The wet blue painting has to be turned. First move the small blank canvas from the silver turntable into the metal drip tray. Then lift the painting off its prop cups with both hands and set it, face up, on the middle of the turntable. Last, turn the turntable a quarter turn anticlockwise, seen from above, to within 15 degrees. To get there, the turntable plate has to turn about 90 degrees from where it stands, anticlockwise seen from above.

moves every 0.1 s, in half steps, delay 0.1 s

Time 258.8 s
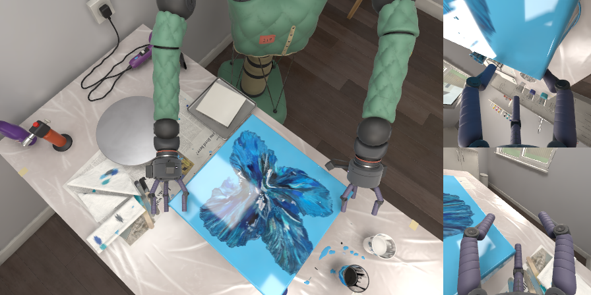C571 R462686267506513401433427487083e472623395 L603693270506571430524567570082e611616395

R416500591500508491500 L368492549499506507500
R416500591501508493500 L368492549499506507500
R417500593501508493500 L368492549499506507500
R417500593501508493500 L367492550501508506500
R417500593500508491500 L367492552501508506500
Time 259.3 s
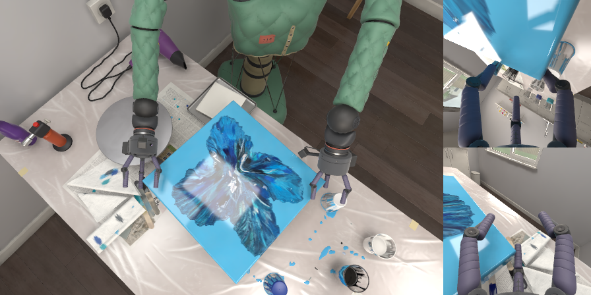C571 R443686283500513401432427491083e460616405 L583693278502571429529567568082e602612399

R416500591500508491500 L367492552501508508500
R416500591500508491500 L367492552500506509500
R416500591500510491500 L367492550500506509500
R415500589500510491500 L367490550499506507500e438496517
R417500588500510491500 L366492552501508506500
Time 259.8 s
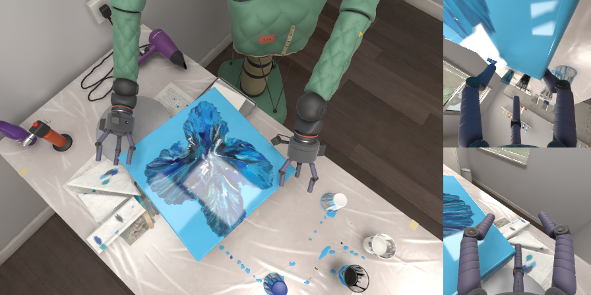C571 R419687304492513401431427496083e450612416 L558693288496571429534567566082e592611404

R417500588500508491500 L366492552501508506500
R418500590500508491500 L366492554501506508500
R418500590499508492500 L366492554500506509500
R417500588499508492500 L366490552500506509500
R419500587499508492500 L365490555500506509500
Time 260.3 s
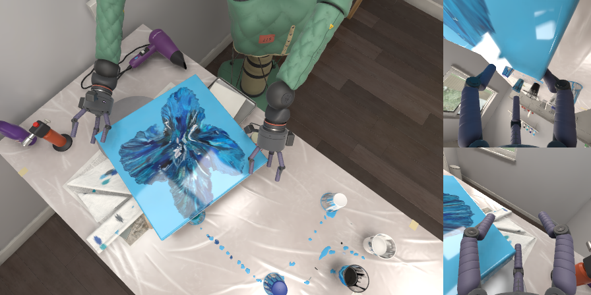C571 R397687322485513402431427500083e442611426 L535693297492571430538567563082e582611407

R418500586498508490500 L364488553501506508500
R418500586498510490500 L365490555501508508500
R419502587499510489500 L365490555501508508500
R422504584499508489500 L368492553501506508500
R433510575499508492500 L379498548501504508500
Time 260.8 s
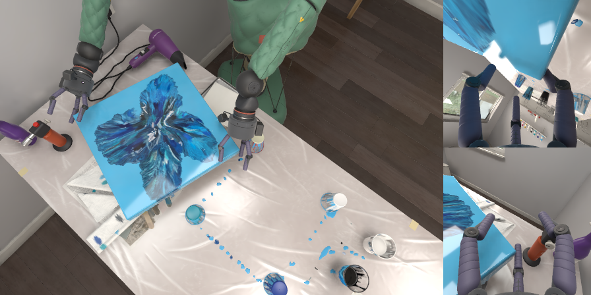C571 R376687341478513403432427505083e435613436 L512693306487571431543567561082e570612411

R447522562499506492500 L395510544500504509500
R468542541 L419528535
R488558523498502490500 L444544526
R506570508 L464556517501498508500
R518576501 L475564512
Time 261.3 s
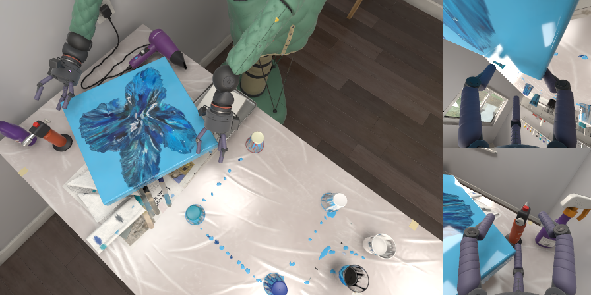C571 R361692353474513404432427508083e430620442 L495699313484571431545567559082e560619413

R523572496 L480560509e477556493
R524564494 L482552508
R524552494 L483536510
R524538494 L483524510
R524526494 L483510510
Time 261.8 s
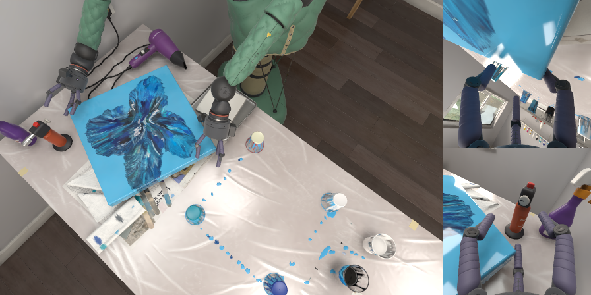C571 R360706354474513404432427509083e429632441 L494712313484571432546567559082e558629412

R525516493 L482502508
hold
hold
hold
R515510495 L493502510
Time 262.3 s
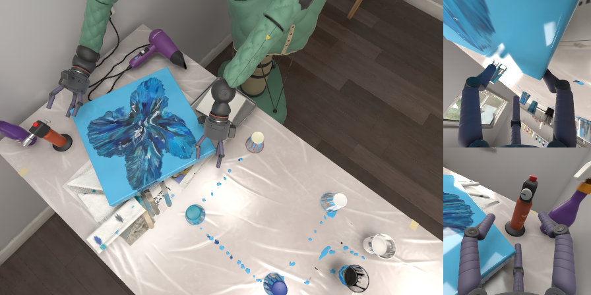C571 R360708355474513404432427509082e429635441 L494714313483571431545567558082e557631412

R505508498 L503502507
R496506500 L514500502
R486502504 L523498498
R481490506 L524492496
R483472510499500498490 L523482496
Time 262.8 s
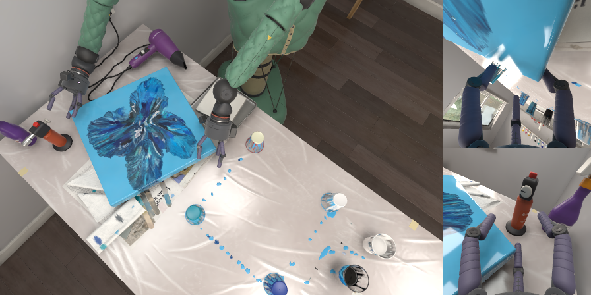C571 R359710354475514404430429508080e429637441 L495715313482571432544568559080e559630412

R501448513502494504500 L522474501
R524426513503484512500 L528466503
R559408515505468526500 L537454509
R593404517509450540500 L546450519
R618414519512436551500 L554448528
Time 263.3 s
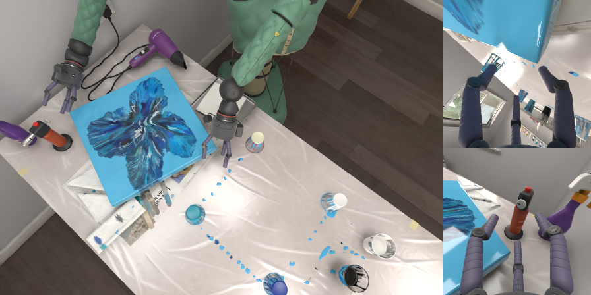C571 R360700356481514403433426503070e428629443 L500710312482571432542568560080e563625412

R633426521513428558500 L560448534500500500520
R639442520514424560500 L563448537
R640454522514422560500 L566450538
R641466524514422560500 L567452540
R639474525515422561500 L568454539
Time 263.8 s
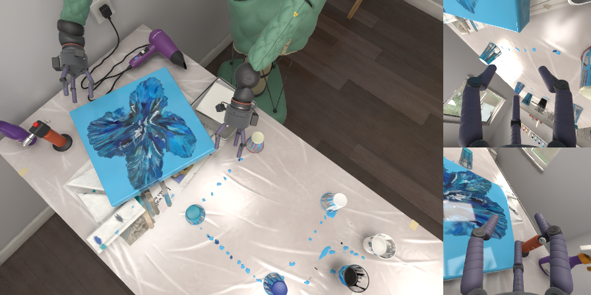C571 R386686359520523405472408472070e431611446 L512700318482571432542568559080e573613418

R639480525515422561500 L567456540
R639486525515420561500 L569456541e552446533
R638494527515420561500 L569458541
R636500528515422561500 L569458541
R635504526515422561500 L569460541
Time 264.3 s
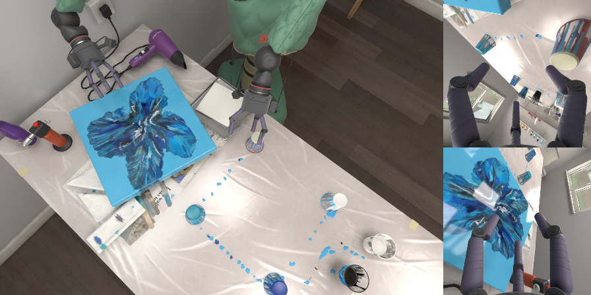C571 R413683364551548428530412463070e439596444 L525692326482571432542568559100e584602426

R633508527515422561500 L569460541
R633514527515422561500 L572460542
R631520528515422561500 L569460541
R631526526515422561500 L570462543
R629532527515424561500 L570464543
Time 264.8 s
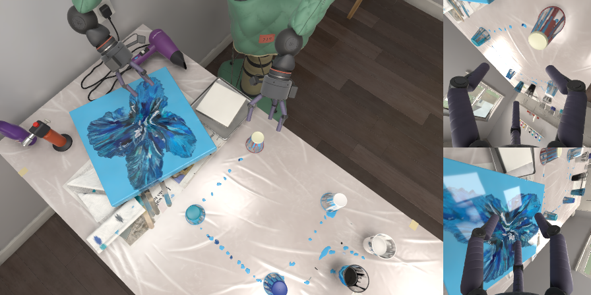C571 R440686369553577464578439485070e452581440 L539684334482571432542568559100e595594435

R628542525515424561500 L572464542
R626552526514426560500 L572464542
R620562522512430556500 L572466542e548462542
R610570520511436552500 L569468541e546464543
R593574517507450541500 L564474539e542466538
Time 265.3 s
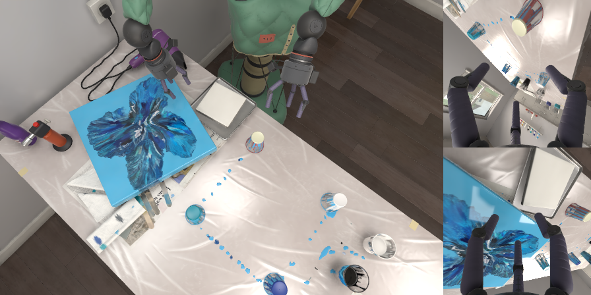C571 R466695374526596495593476528070e467573436 L553677343482571432542568559100e606587446

R575572514504464529500 L557478533e536474536
R552558509 L543486527
R534540507501490506500e508524464 L530490517
R517520503 L516494510
R508508503
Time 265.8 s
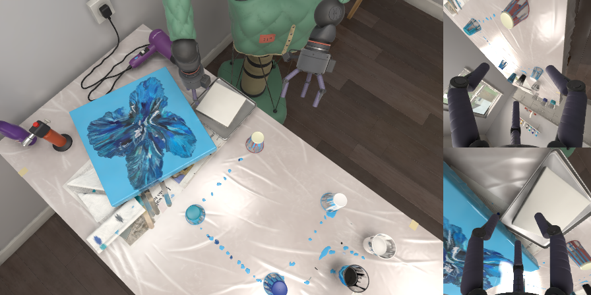C571 R481709376507600503586493550070e474578427 L564673349482571432542568559100e613582453

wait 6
L503496501
hold
hold
hold
R499506503501500502500
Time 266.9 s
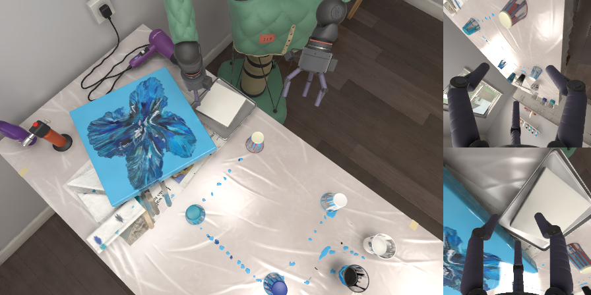C571 R482711376507600503586493550070e474579426 L565673349482571432543568560100e613581453

R495516502
R489532501501498502500
R484540499
R482536495
R482526495
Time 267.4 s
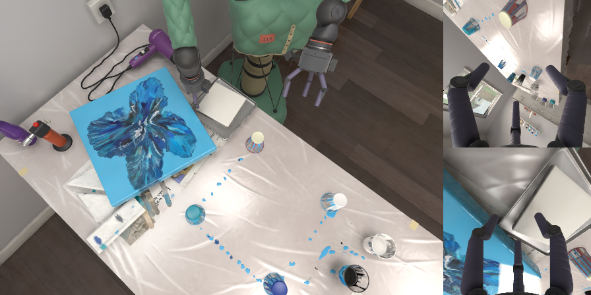C571 R480716376506600504586493551070e473582423 L565673349482571432543568560100e613581453

R486512493
R488504499
R488498508500494500500
R484496518500488500500
R476496535500480500500
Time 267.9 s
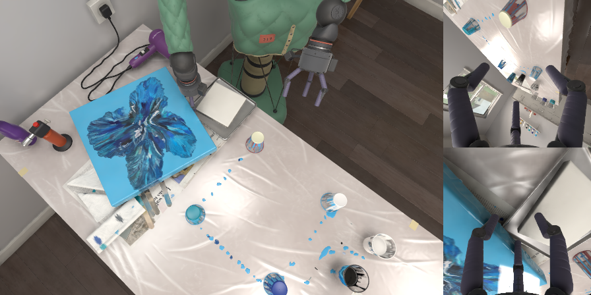C571 R476719375506600504585493552070e471585421 L565673349482571432543568560100e613581453

R466496546500474500500
R452496559500466500500
R442496566500460500500
R428496573500454500500
R417496573500448500500
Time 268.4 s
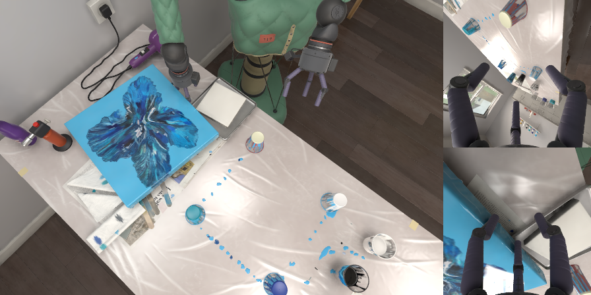C571 R468719386505600505572493569070e467583426 L565673349482571432543568560100e613581453

R403496573501444502500
R393496569501440502500
R382496560501438502500
R375494548500436500500
R367494536500436500500
